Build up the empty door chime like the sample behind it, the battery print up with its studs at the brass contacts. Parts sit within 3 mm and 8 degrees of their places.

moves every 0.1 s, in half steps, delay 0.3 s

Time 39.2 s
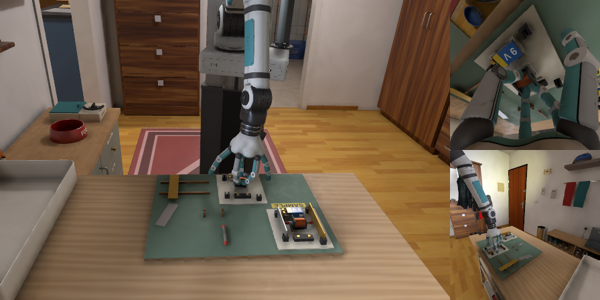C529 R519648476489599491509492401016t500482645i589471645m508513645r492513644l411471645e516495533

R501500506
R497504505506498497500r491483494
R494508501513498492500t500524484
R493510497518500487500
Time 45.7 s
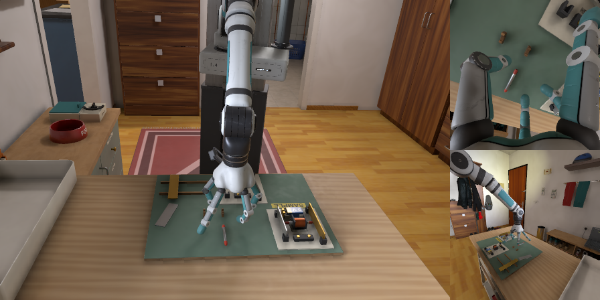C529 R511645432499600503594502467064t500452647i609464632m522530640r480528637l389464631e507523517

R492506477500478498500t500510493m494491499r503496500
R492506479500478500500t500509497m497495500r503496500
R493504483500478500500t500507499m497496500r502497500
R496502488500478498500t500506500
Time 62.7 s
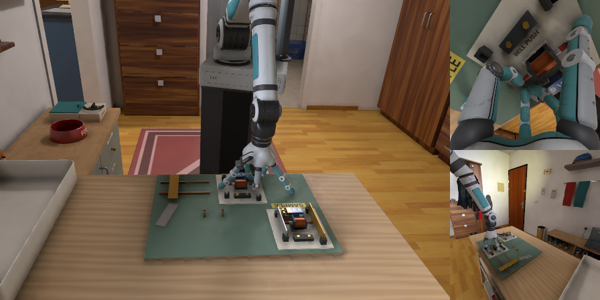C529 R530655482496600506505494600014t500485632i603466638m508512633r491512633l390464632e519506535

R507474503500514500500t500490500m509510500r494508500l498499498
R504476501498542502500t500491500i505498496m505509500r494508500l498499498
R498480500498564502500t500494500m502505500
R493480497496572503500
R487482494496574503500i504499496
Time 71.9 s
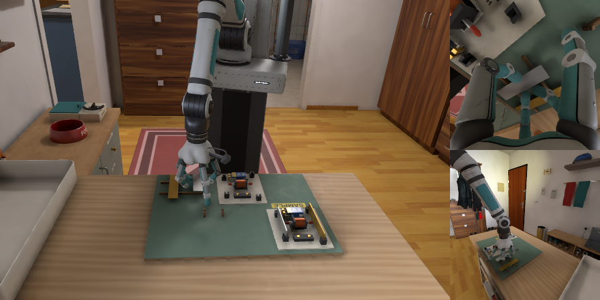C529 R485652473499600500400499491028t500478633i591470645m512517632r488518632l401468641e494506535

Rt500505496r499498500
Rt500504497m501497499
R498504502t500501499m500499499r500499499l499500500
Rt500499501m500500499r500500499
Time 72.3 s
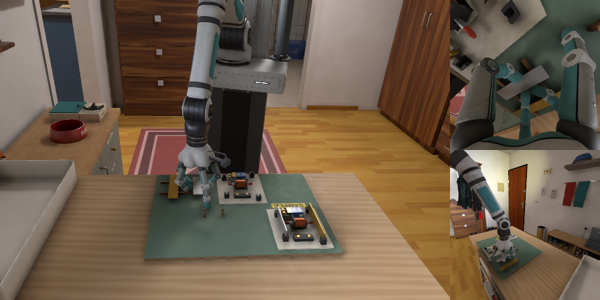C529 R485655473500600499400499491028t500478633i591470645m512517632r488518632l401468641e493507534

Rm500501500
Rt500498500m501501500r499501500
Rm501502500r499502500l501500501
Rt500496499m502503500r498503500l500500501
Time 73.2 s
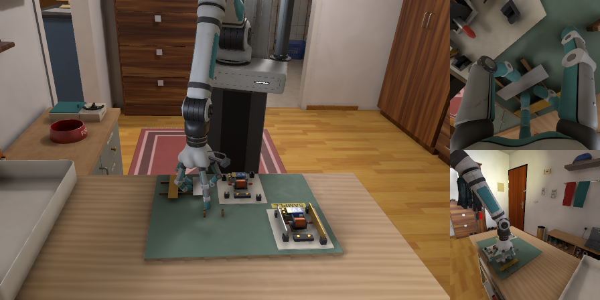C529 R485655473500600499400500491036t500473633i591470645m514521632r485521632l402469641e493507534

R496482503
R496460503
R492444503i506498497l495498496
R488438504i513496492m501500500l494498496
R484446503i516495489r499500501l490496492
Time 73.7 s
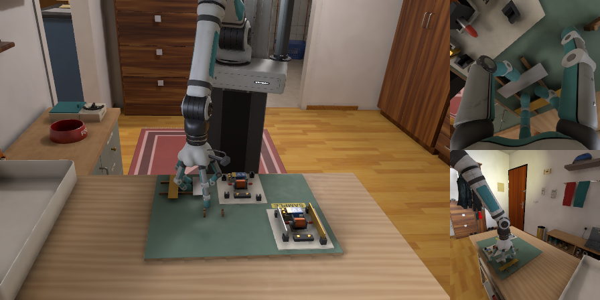C529 R485651473500600499400499491037t500473633i591470645m515521632r485522632l402469642e494505536

R486462502i514496490l491497493
R492480503i510497492l494498495
Ri506498494l491497492
Ri504499497
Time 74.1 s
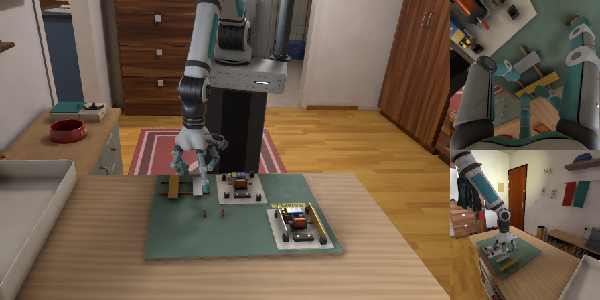C529 R483639473499600499400499491038t500473633i606465635m516521632r484522633l396466637e494499542

hold
Rm500501501l498499498
Rt500493506m505506507r496506506l499500499
Rt500477514m516522516r484522515l498499498
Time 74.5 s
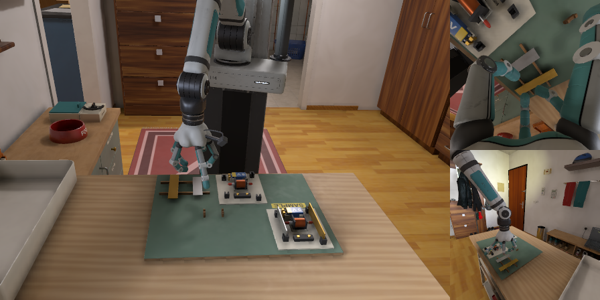C529 R482638473499600500400499491038t500473633i612463629m516521632r484522633l390464632e494498542

Rt500457515m527536515r473537515l496499496
Rt500451508m531543507r469543507l496499496
Rt500463501m521529500r479529500
Rt500478497m512517497r488517497l498499498
hold
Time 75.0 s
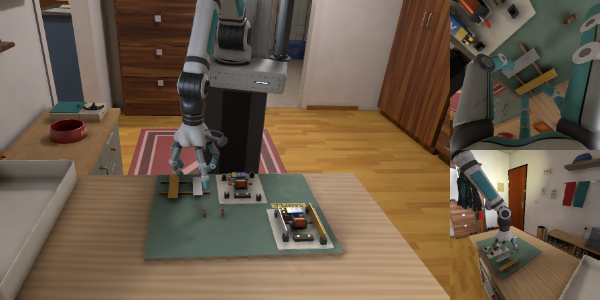C529 R482638473499600500400499491104t500441649i613463629m535548649r465549649l390464632e494498542

hold
Rl496499496
hold
R498502502500498498500t500505500m499499500r501499500l497499497
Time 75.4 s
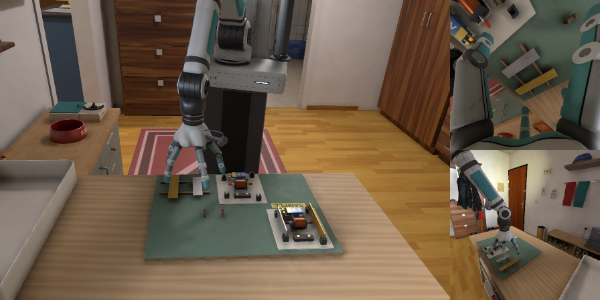C529 R482638473499600500400499491158t500411647i613463629m552572647r448572647l390464632e494498542

R496500503500486498500t500508500m497496499r503496499
R496498503500470498500t500511500m495494500r505493500
R496498503499456496500t500510500m495493500r506492500
R494498503499444496500t500508500m494492500r506492500
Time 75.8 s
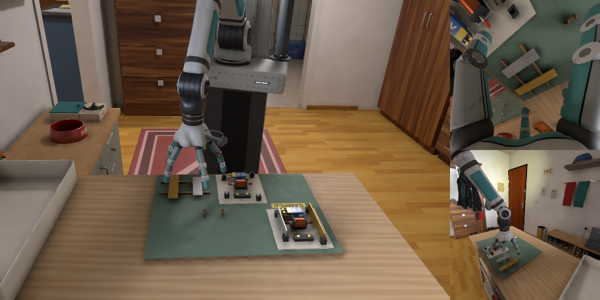C529 R482639473500600500401500489158t500413647i613463629m552571647r448572647l390464632e493498542

R490500502499436494500t500506500m494491500r506492500
R490500502499434494500t500505500m494492500r506491500
R488502504497434494500t500505500m494492500r506491500
R487502504497432494500t500505500m494492500r506491500
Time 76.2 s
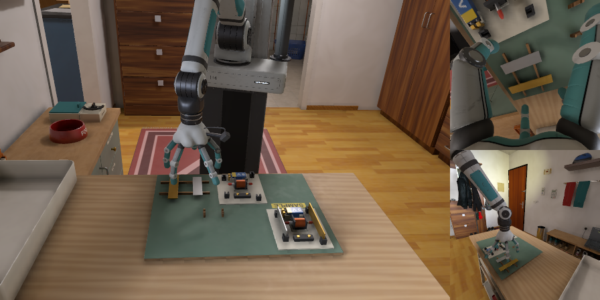C529 R482638473502600500411502455135t500425647i613463629m545562647r455562647l390464632e492498543

R484504503497432494500t500506500m494492500r506491500
R484506503495432495500t500507500m494491500r507491500
R484506503495434495500t500508500m494491500r507491500
R482506503495434495500t500508500m493491500r507491500
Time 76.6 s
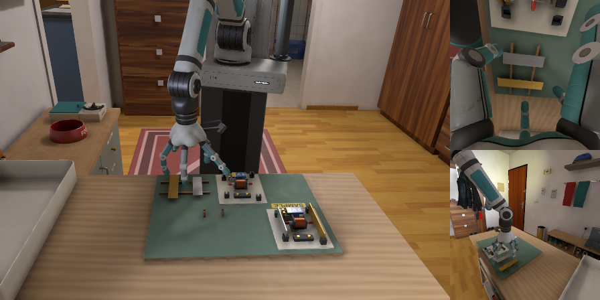C529 R480638473507600501444504417115t500432647i613463629m538552647r463551647l390464632e490499542

R482508503493432493500t500508500m493491500r507491500
R482508503493432493500t500508500m493491500r507490500
R482508503491434493500t500509500m493490500r507490500
R482508503491434493500t500510500m493490500r507490500
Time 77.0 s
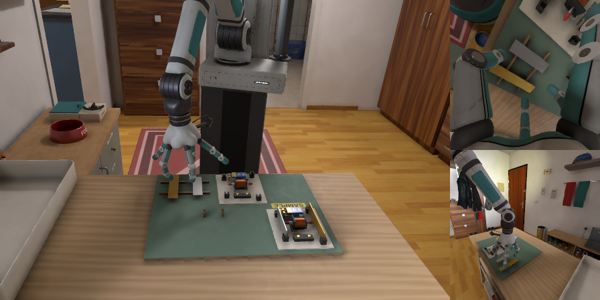C529 R477639473510599501491502400091t500441647i613463629m530542647r470541647l390464631e487501541

R483508505491432495500t500510500m493490500r507491500
R482508503491432495500t500511499m493490499r504495499
R482508503489434494500t500511499m496495499r504495499
R482508503489434494500t500511500m497496500r503496500
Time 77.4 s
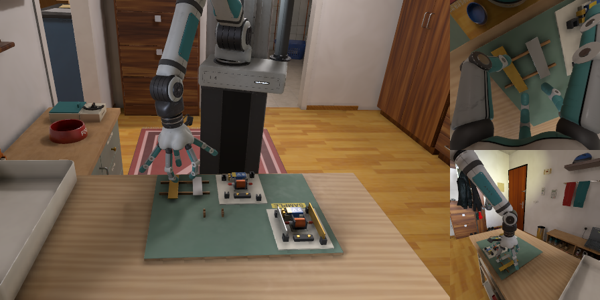C529 R473641473515599501540495408065t500453647i613463629m522530647r479529647l390464631e484503540

R485508505489434494500t500511500m498498500
R486506502487434494500t500501499m498497499r501498499
R486504502487436494500t500504498i496501504m496495498r504495498l501500500
R488504504487438494500t500502501i500500499m500499500r500499500l498499498
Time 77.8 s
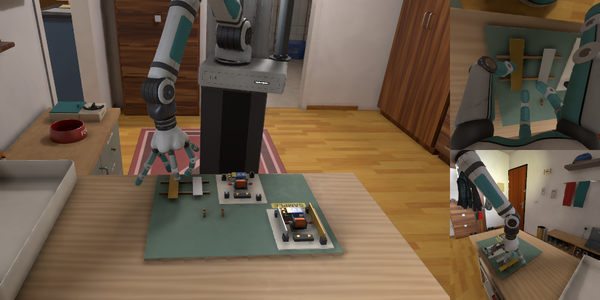C529 R470642474518598502578487439045t500466646i613463629m517523647r483523647l389464631e481505539

R490504504489446494500t500502501
R492504503491456495500t500502501m502502501
R496502503493470497500t500502499i502499498m499499499r501499499
R498502502493480497500t500502500i504499496m500501500r500501500
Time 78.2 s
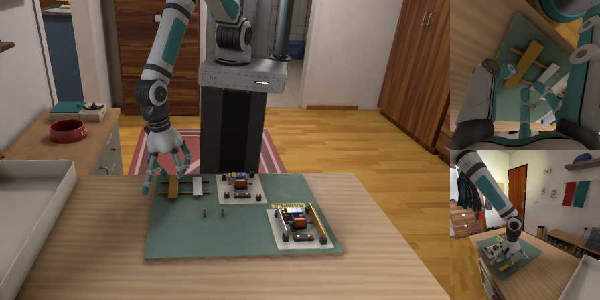C529 R468643474522598502596479483037t500471646i611464631m515520646r485520646l391464633e479507539

R496500503496486499500i504499496l498500498
R496500503498488498500
hold
Rl497499497
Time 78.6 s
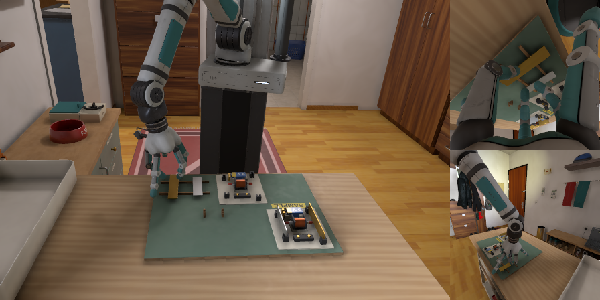C529 R467643474524597502597476505037t500473646i609464632m515521646r485521646l389464631e478507539

hold
hold
hold
R499520504l498499498
R497538505
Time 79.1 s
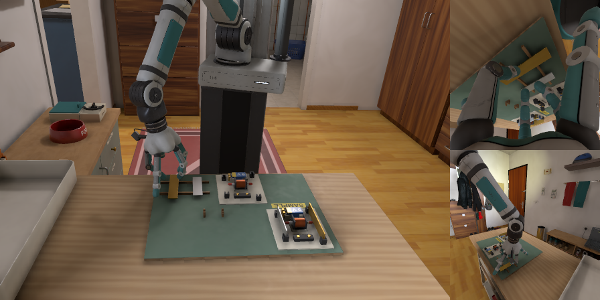C529 R467643474524597502597476509038t500473646i609465632m515522646r484522646l388464630e478507539

R498540502
R498530502l500500499
R499520504498502500500l501500500
R498514502
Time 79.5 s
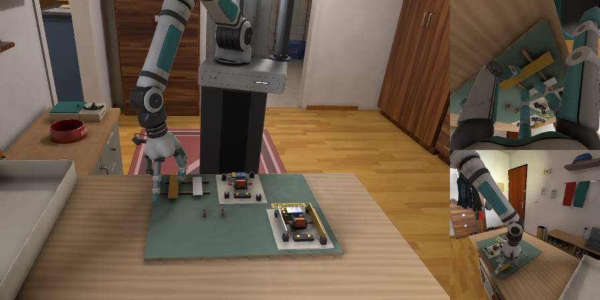C529 R467649474524597503597476509038t500473646i609465632m515522646r484522646l387463629e477511536

R498508502l499500500
hold
R498504502t500501500m500499500r501499500
Rt500504500m498496500r502496500
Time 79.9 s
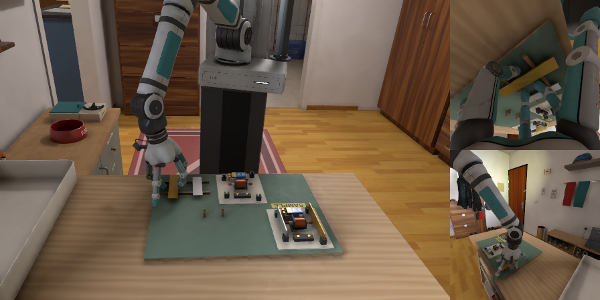C529 R467652474524597502597476508037t500474646i609465632m515522646r484522646l387463629e476512535

hold
Rt500504500m497496500r503496500
Rt500504501m497496500r503496500
Rt500504501m497496500r503496500
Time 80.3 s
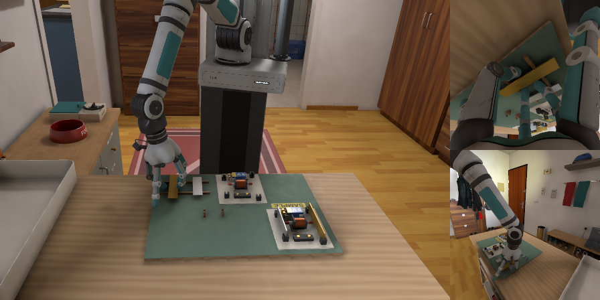C529 R467652474524597502597476508032t500477646i609465632m514519647r486519647l387463629e476513535

Rt500501500m499499500r501499500
Rt500503498i503499498m498497498r502497498l501500501
Rt500506496i499500500m496494496r504494496l504501504
Rt500508495i496501503m495493495r505493495l506502505
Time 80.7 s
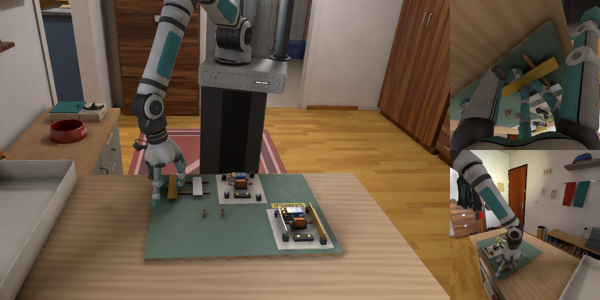C529 R467652474524597502597476508026t500480647i609465632m513517647r488517647l387463629e476512535

Ri494502505m495493496l507502506
Rt500508496i494502505r504492496l506502505
Ri494502505l506502505
Ri494502504m497492496l506502505
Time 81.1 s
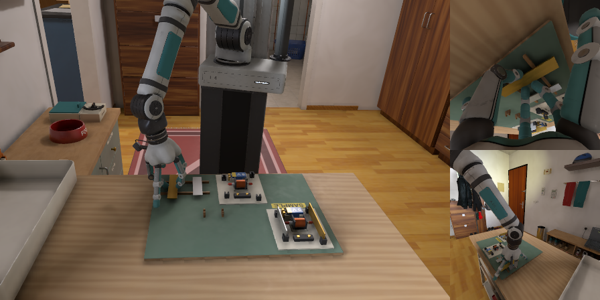C529 R467652474524597502597476508024t500481645i607465634m511517646r489517646l393465634e476513535

Rt500507497i494502504l506502504
R498498502502498500500i494502504l503501502
R502480502509498503500i494502503
R511460502517496507500
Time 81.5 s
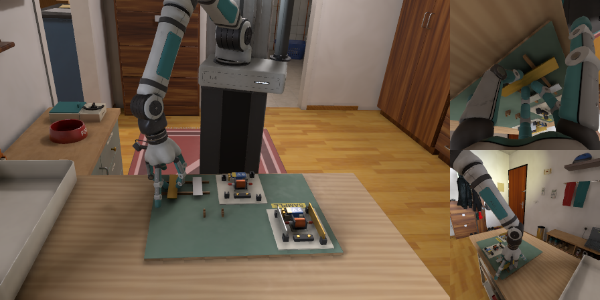C529 R467652474524597502597476508024t500481645i599468640m511517646r489517646l400467640e476513535

R537448502534494521500
R565448501546492533500i496501502r502492496
R592458503542492546500
R607470507531492552500
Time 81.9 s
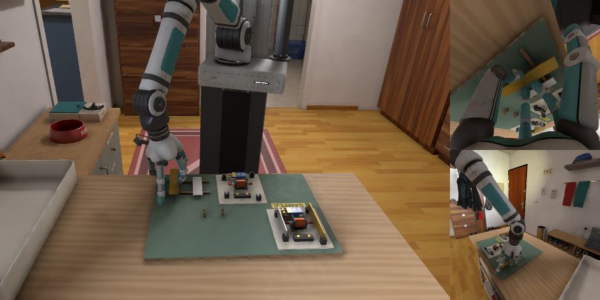C529 R470645474517597516598481508024t500480646i593470643m511517646r489517646l403469642e482511534

R613482510519490556500
R615492509509490555500
R615500509497490555500i499501500m498492496
R613506512487488557500
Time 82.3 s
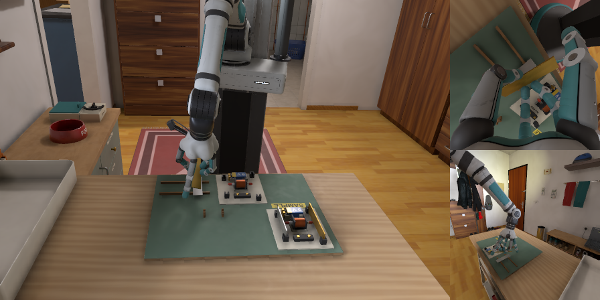C529 R491638475480590539598516513024t500480646i590471645m511517646r489517646l403469642e504511530

R612516514477484559500
R608524513467482556500
R589528514458480550500t500508496m499491496r502491496
R567530511454478540500
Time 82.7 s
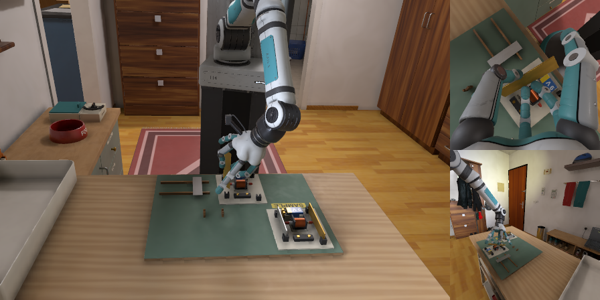C529 R515638477441575528580557519024t500480646i589471645m511517646r489517646l403469642e529516530

R540528510460482527500
R521524507470486517500
R507514503485492507500
hold
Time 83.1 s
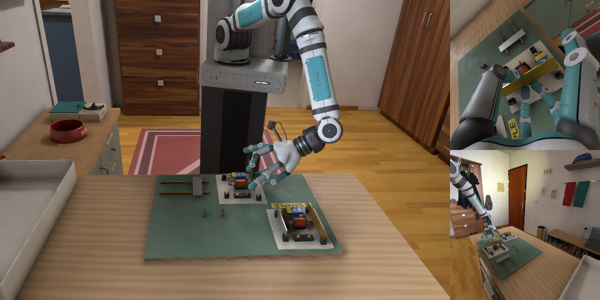C529 R530644478418557497557582507024t500480646i589471645m511517646r489517646l403469642e548523534

R496500503
hold
hold
hold
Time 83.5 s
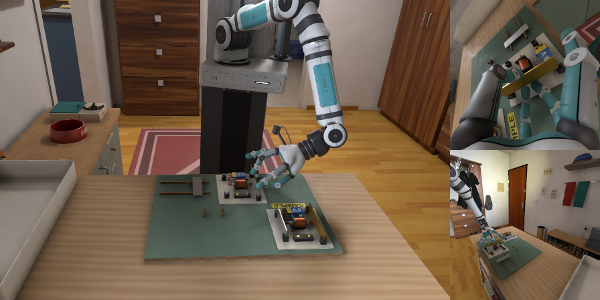C529 R531646478416554490554584503024t500480646i589471645m511517646r489517646l403469642e550525534

Rm500491496r501491496
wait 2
R497504505496500501500
R497508505
R497510505
R498508502498498500500
R499506504m501491497r500491496
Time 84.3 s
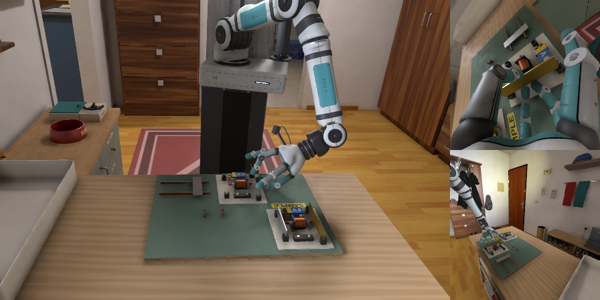C529 R531646478416554489554584502024t500480646i589471645m511516646r489517646l403469642e551525534

R497504509
R497502507502500500500
R498502502504500499500
R496504501504500501500
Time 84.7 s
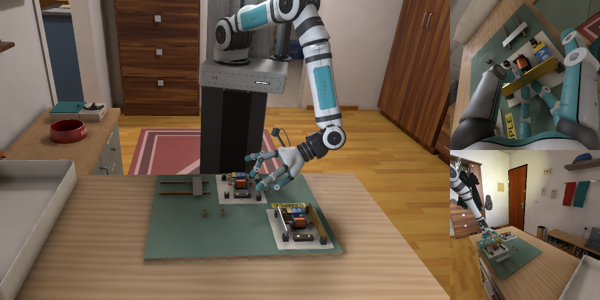C529 R531648478416553488554584502024t500480646i589471645m511516646r489516646l403469642e551526534

R496504501504502501500
hold
R498504502502500500500
Rr499491497
